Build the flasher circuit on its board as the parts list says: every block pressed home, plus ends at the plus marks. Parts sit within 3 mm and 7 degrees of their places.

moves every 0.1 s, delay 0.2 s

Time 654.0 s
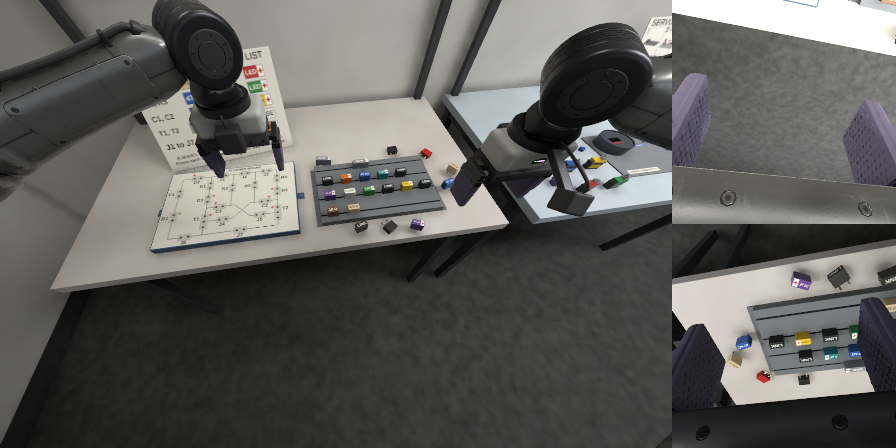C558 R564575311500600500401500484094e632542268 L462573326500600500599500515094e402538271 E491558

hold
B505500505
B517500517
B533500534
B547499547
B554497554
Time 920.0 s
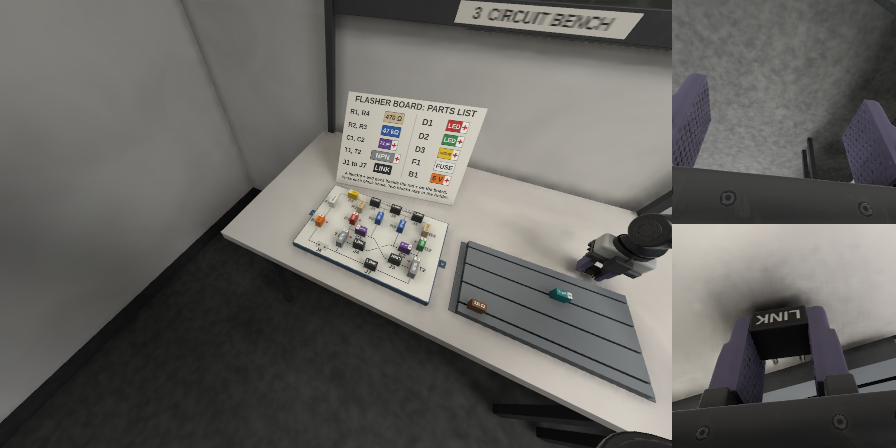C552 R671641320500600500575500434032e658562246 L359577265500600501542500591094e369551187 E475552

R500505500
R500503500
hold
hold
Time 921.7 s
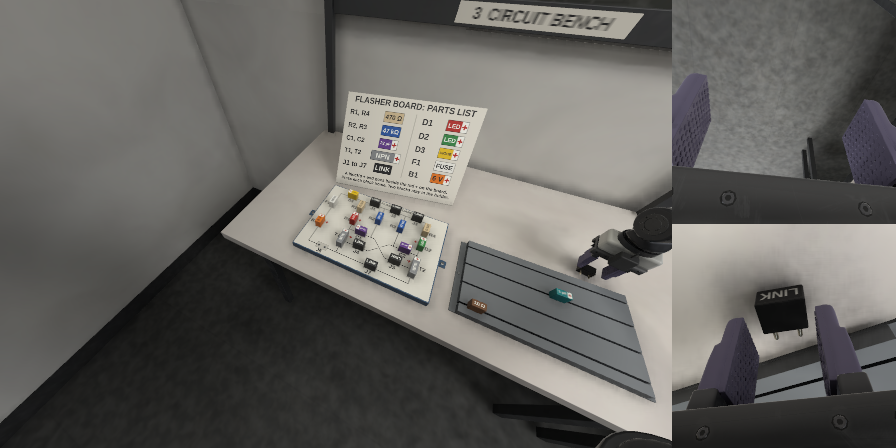C552 R671633320500600500575499434042e658560244 L359577265500600501542500591094e369551187 E475552

R499503499
R500510500
R500509500
R500503500501500500500
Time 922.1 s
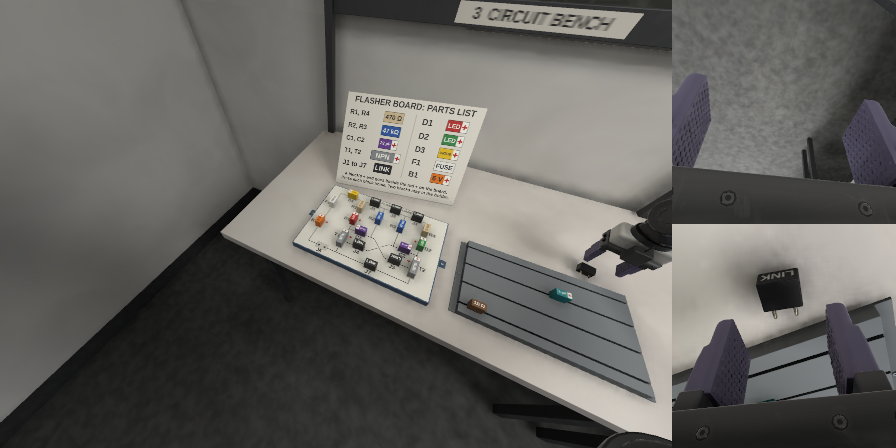C552 R671632320500600499575499434055e658560243 L359577265500600501542500591094e369551187 E475552

hold
hold
R500505500500500500492
R500512501
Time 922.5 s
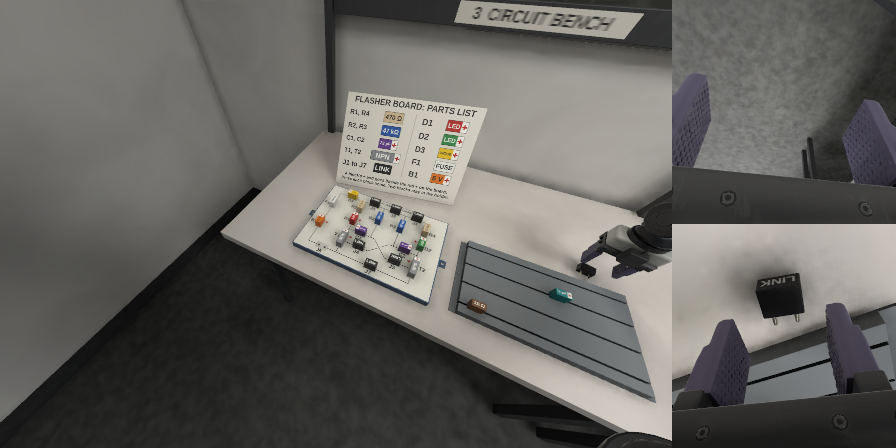C552 R671633320500600500575500434055e658560243 L359577265500600501542500591094e369551187 E475552

R500518501
R500521500500501500500
R500520500
R500515500
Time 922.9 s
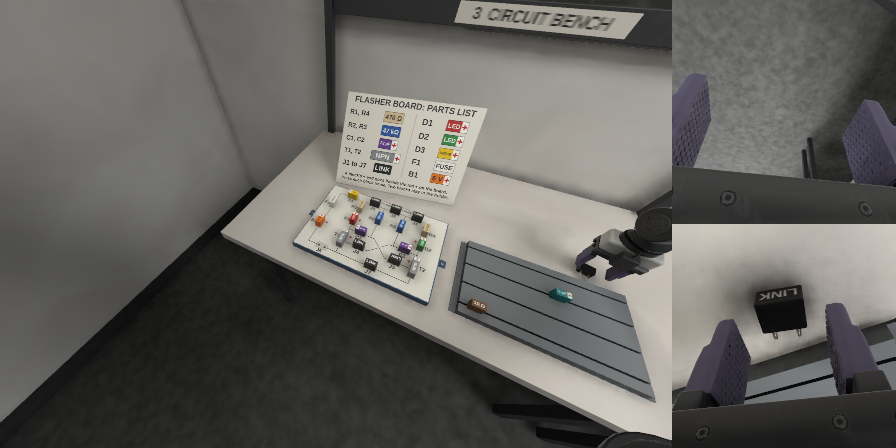C552 R671639320500600500575500433047e658562245 L359577265500600501542500591094e369551187 E475552

R500508500
R500503499500500500460
R500500500500500500460
R500500500500500500462
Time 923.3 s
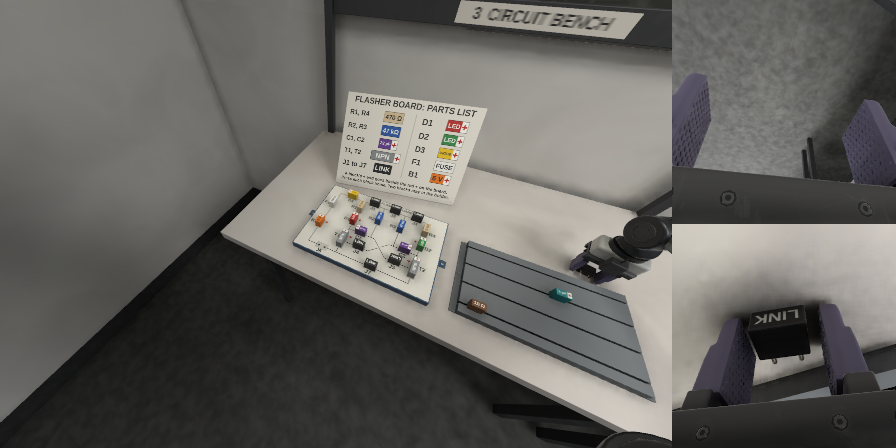C552 R671644320500600500574500433038e658563247 L359577265500600501542500591094e369551187 E475552

hold
R500499500
R499494500
R499488499
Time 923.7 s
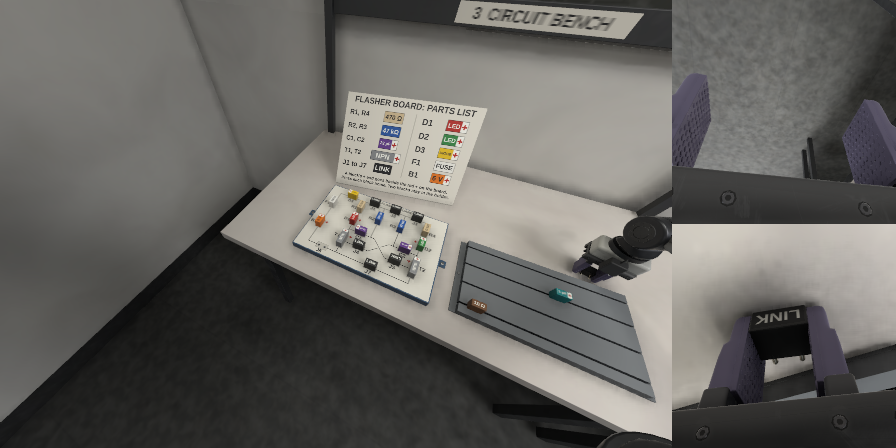C552 R671644320500600500574500433032e658563247 L359577265500600501542500591094e369551187 E475552

R500477499
R500469499
R501473500500499500500
R501487501
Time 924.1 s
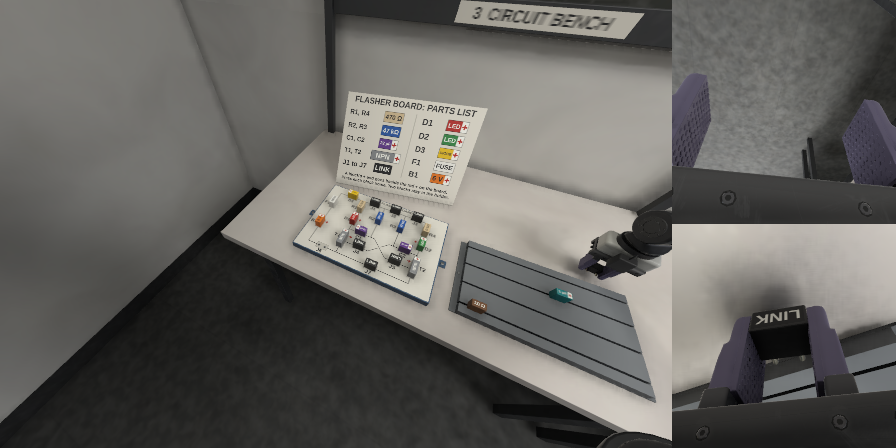C552 R671635319500600500574500433032e658560244 L359577265500600501542500591094e369551187 E475552

R501509501
R500526501
R500527500
R500518499
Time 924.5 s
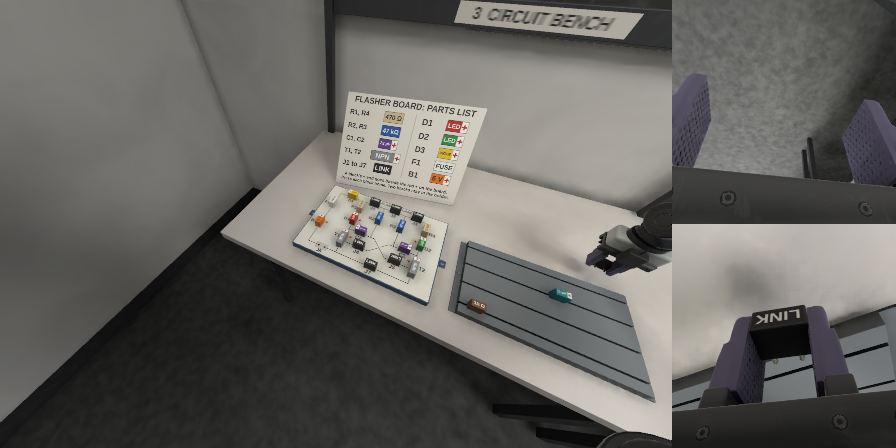C552 R671637320500600500575500434032e658561245 L359577265500600501542500591094e369551187 E475552

R500508500
R500503500
R500500500
hold
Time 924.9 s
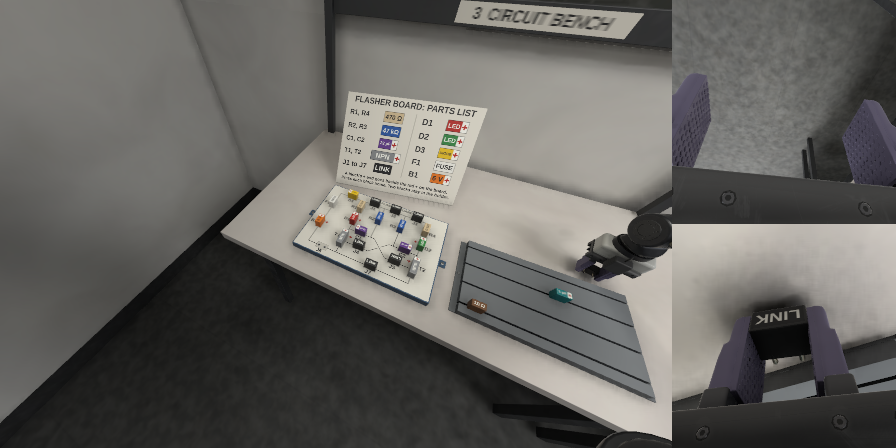C552 R671642320500600500575500434032e658562246 L359577265500600501542500591094e369551187 E475552

hold
R500502500
R501505501
R500506501
R500505500
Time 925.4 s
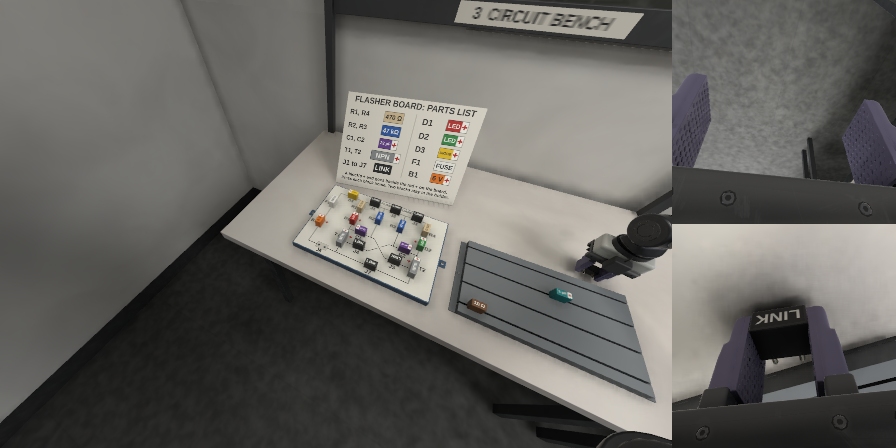C552 R671642320500600500575500434032e658562247 L359577265500600501542500591094e369551187 E475552

hold
R500501500
hold
hold
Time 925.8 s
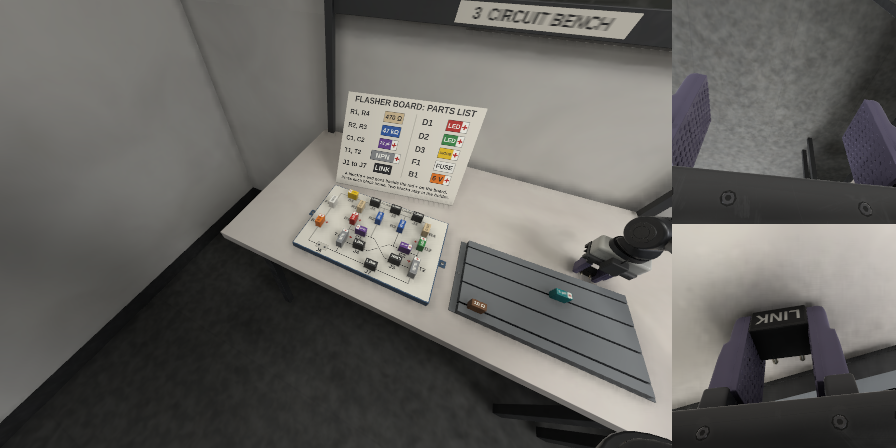C552 R671644320500600500575500434032e658562247 L359577265500600501542500591094e369551187 E475552

R500500500499500500510
R500500500
hold
hold
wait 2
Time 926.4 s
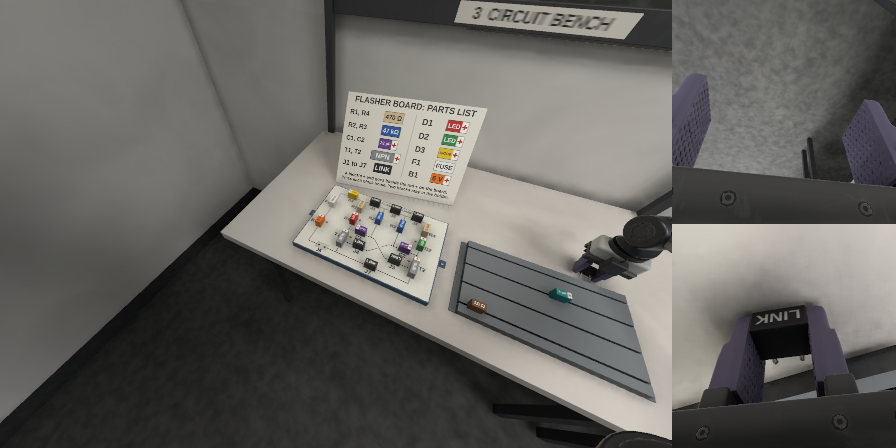C552 R671644320500600499575499434036e658562247 L359577265500600501542500591094e369551187 E475552

R500498500
R500492500
R500482500
R500469500e502497489
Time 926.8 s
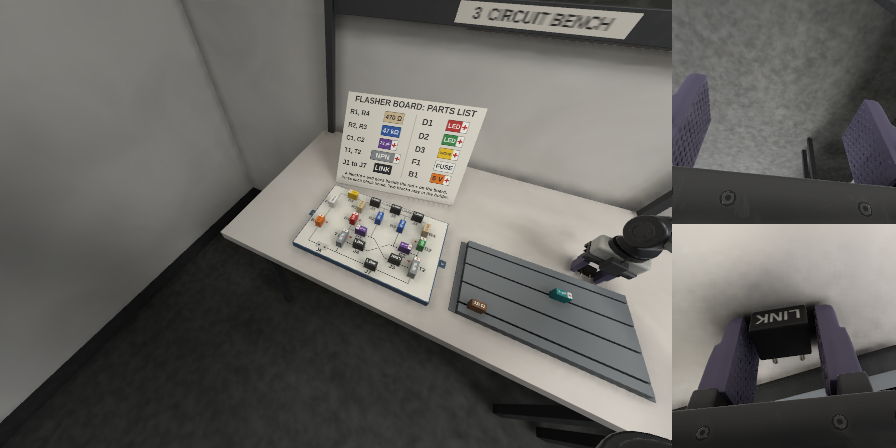C552 R671643320500600499575499434042e658562247 L359577265500600501542500591094e369551187 E475552

R500465500501500500513e502496488
R500475500
R500492499
R500505499
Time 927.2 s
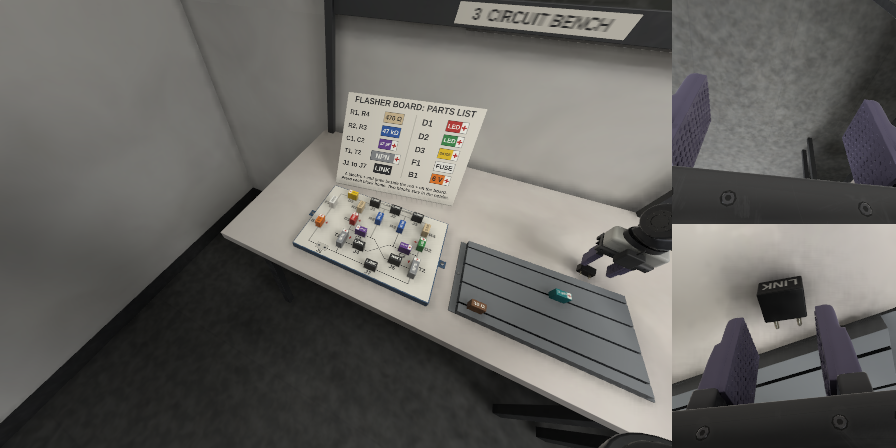C552 R671633320500600500575500434042e658561243 L359577265500600501542499591094e369551186 E475552

R500510500
R500507500
hold
R500500500
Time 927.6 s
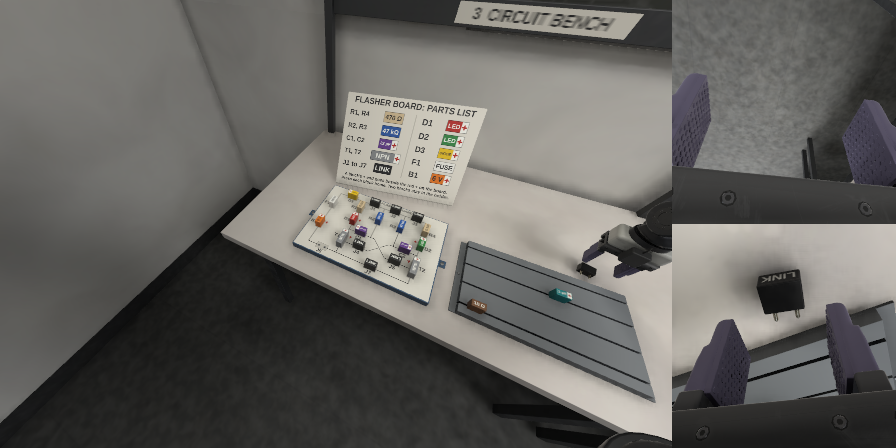C552 R671632320500600500575500434055e658561243 L359577265500600501542500591094e369551186 E475552

hold
R500502500500500500492
R500507500
R500514501
R500520501
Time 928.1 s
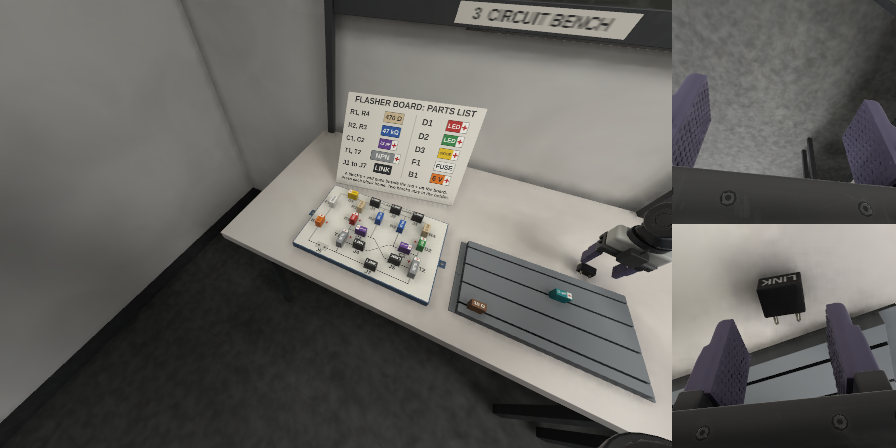C552 R671634320500600500575500434055e658561243 L359577265500600501542500591094e369551186 E475552

R500522500
R500518500
R501512500
R501506500
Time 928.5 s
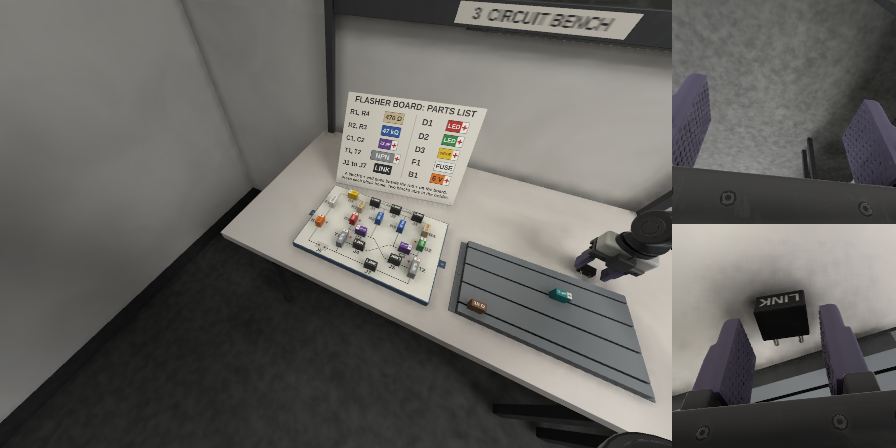C552 R671642320500600500575500434047e658563246 L359577265500600501542500591094e369551186 E475552

R500502500500501500460
R499500500500501500460
R499500500500500500462
hold
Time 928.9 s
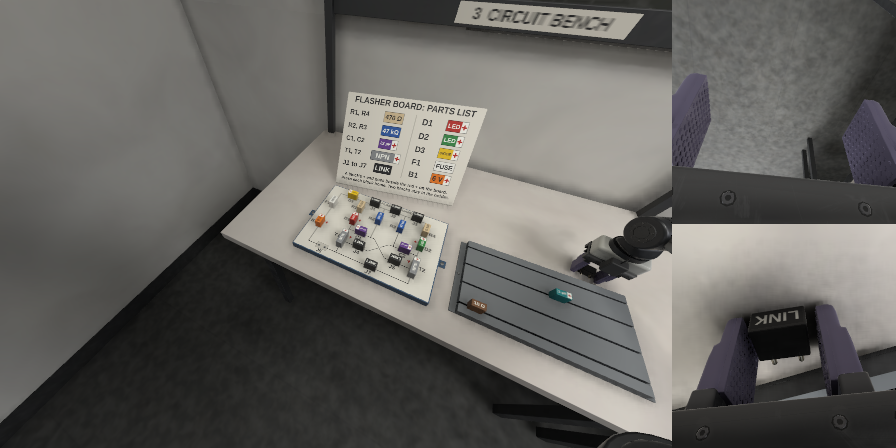C552 R672644320500600500574500433034e658563247 L359577265500600501542500591094e369551186 E475552

R500498500
R500493499
R500484499
R500473499
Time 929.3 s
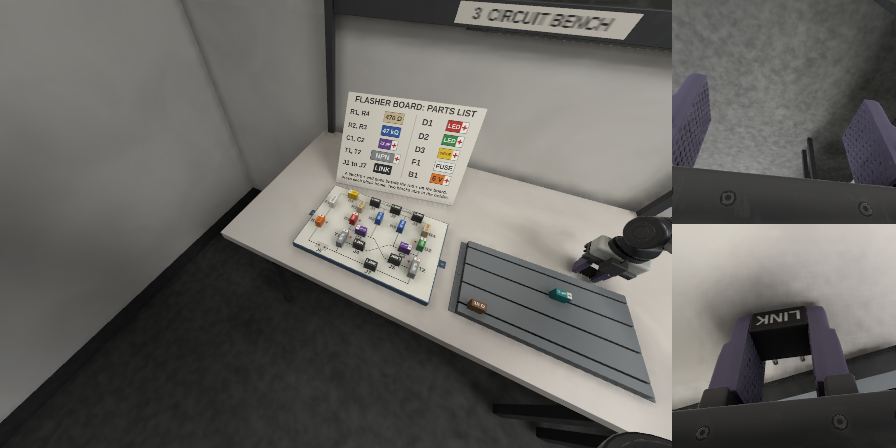C552 R671643320500600500575500433032e658563246 L359577265500600501542500591094e369551186 E475552

R501469500
R500477500
R500493501500499500500
R500515500
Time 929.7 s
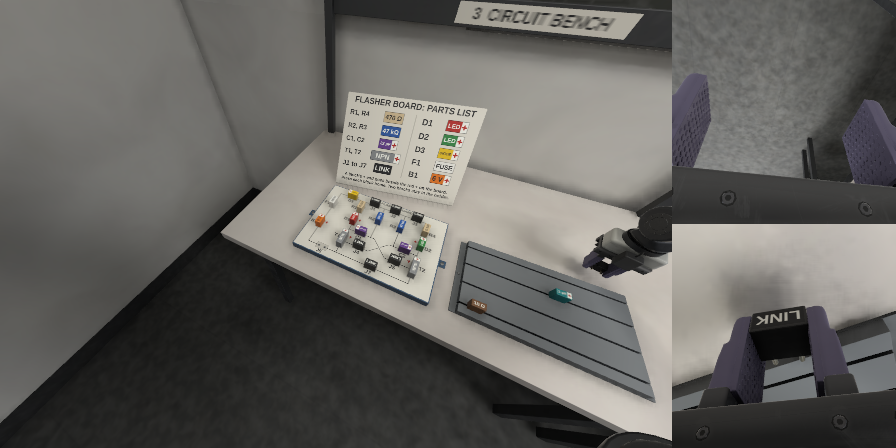C552 R671634319500600500575500433032e658560243 L359577265500600501542500591094e369551186 E475552

R500528500
R499526500
R500515500
R500506500
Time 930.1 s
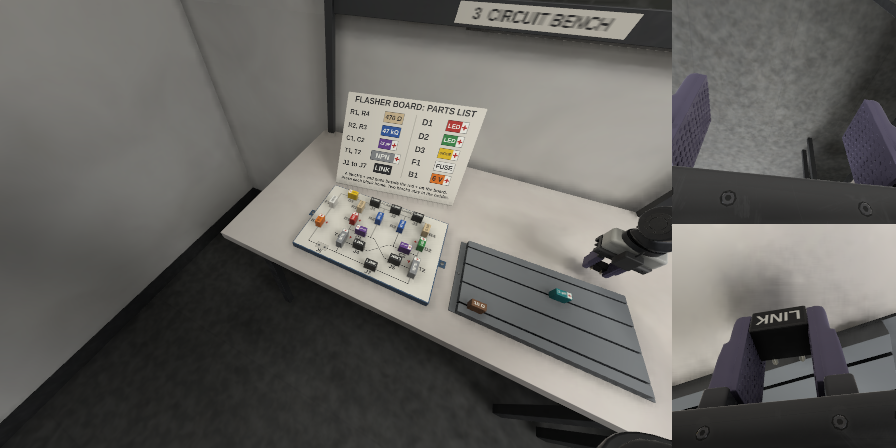C552 R671639320500600500575500434032e658562246 L359577265500600501542500591094e369551186 E475552

hold
R500500500
hold
R500501500
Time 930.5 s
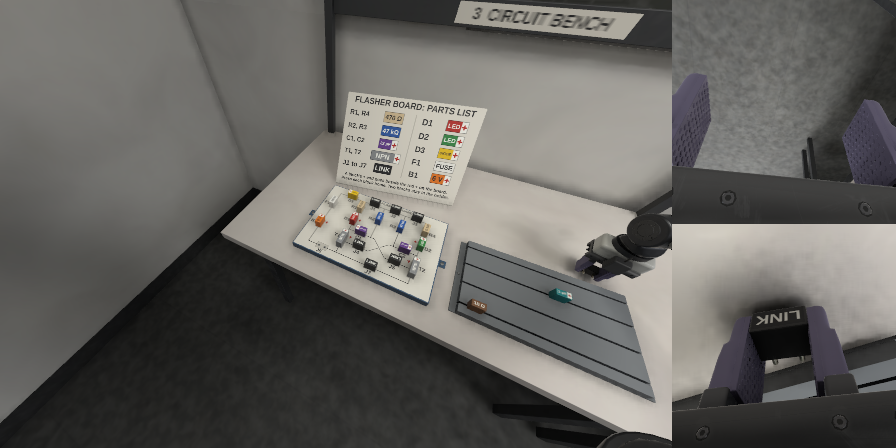C552 R671642320500600500575500434032e658562246 L359577265500600501542500591094e369551186 E475552

R500503500
R500505500499500500500
R500505500
R500505500
hold
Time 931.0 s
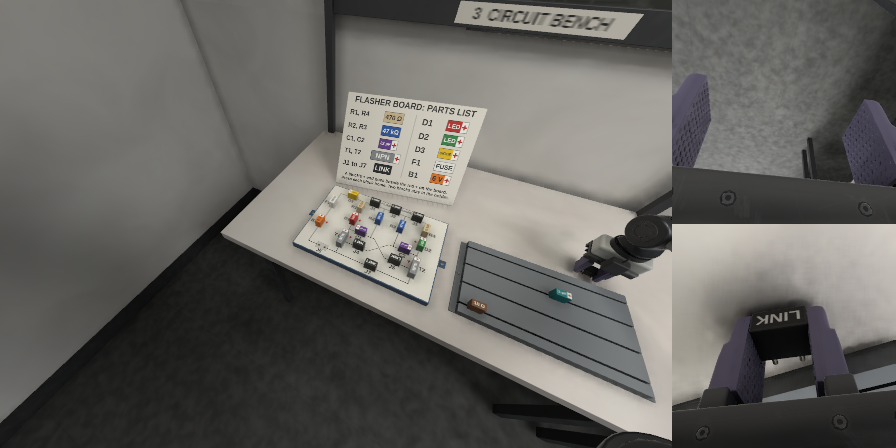C552 R671643320500600499575499434032e658562247 L359577265500600501542500591094e369551186 E475552

hold
R500501501500500500510
hold
hold
hold
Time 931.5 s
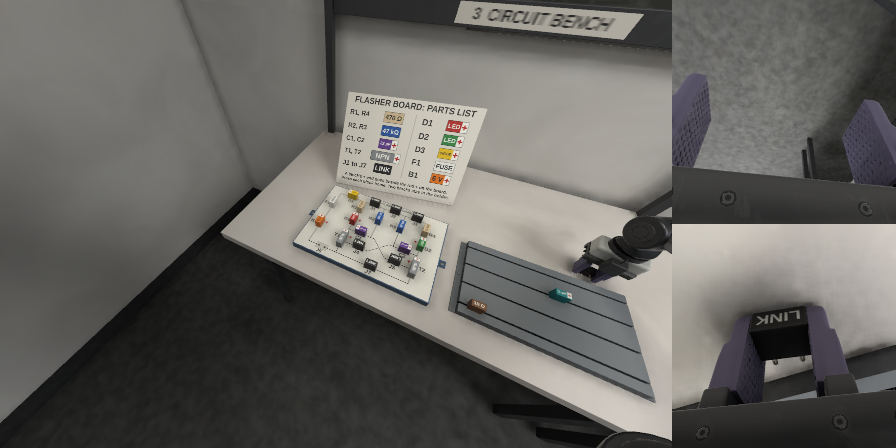C552 R671644320500600500575499434032e658563247 L359577265500600501542500591094e369551186 E475552

hold
R500495500
R500489500
R500477499
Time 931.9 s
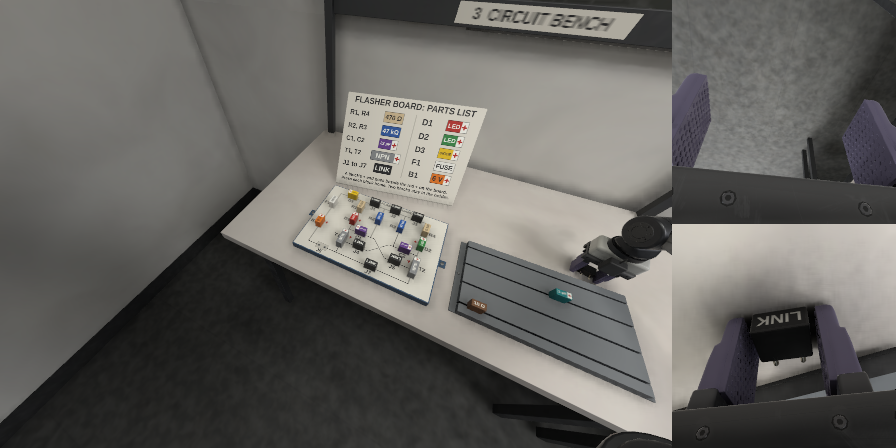C552 R671644320500600499575499434042e658563247 L359577265500600501542500591094e369551186 E475552

R500465499500500500513e502496488
R501467499
R500481500
R500497500
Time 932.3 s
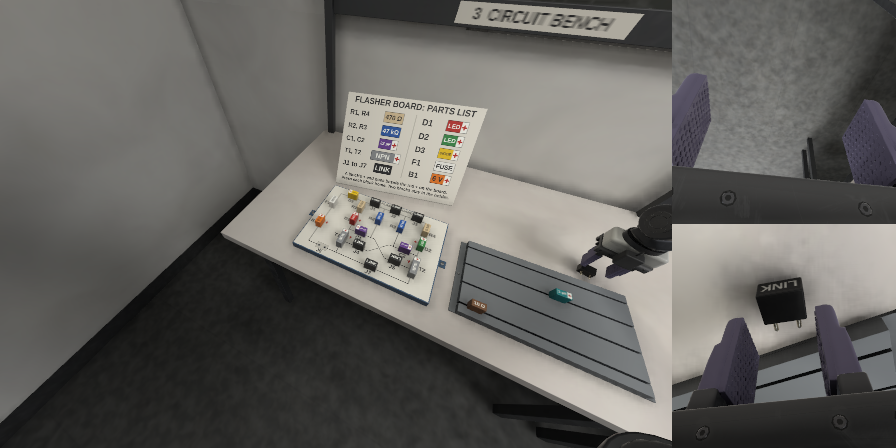C552 R671632320501600500575499434042e658561243 L359577265500600501542499591094e369551186 E475552

R499508500
R500510500
hold
R500501500
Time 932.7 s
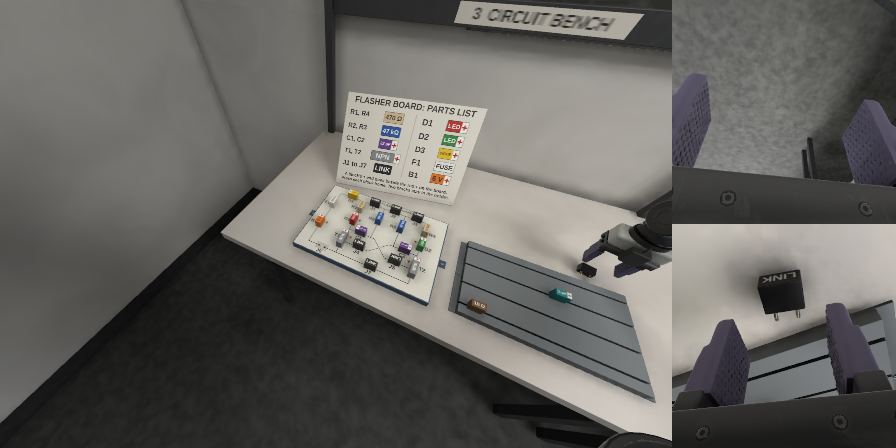C552 R671633320500600500575499434055e658561243 L359577265500600501542500591094e369551186 E475552

hold
R500500500501500500492
R500504500
R501509500
R500516500
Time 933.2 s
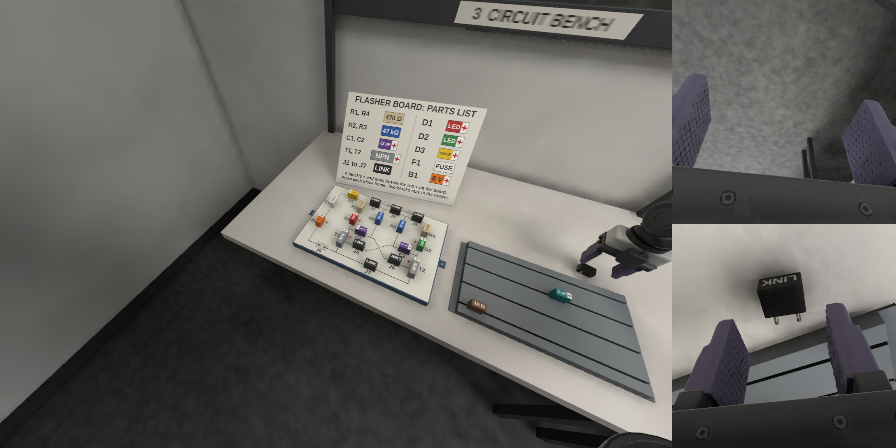C552 R671633320500600500575500434055e658561243 L359577265500600501542500591094e369551186 E475552

R500521500
R500521500
R500517500500501500500
R500510500
